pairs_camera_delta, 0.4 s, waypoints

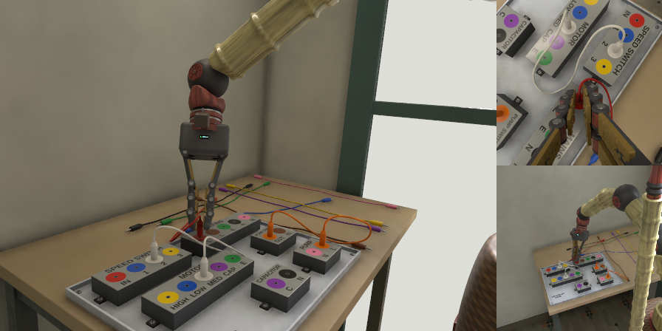R -88 99 661, -3 98 -21, -100 -5 -8, 10. Camera 316, 6 -97 -22

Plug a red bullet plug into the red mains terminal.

position x=+0 y=+11 z=+1 rotation rx=+0.2 ry=-0.1 rz=+0.5 grip=-10
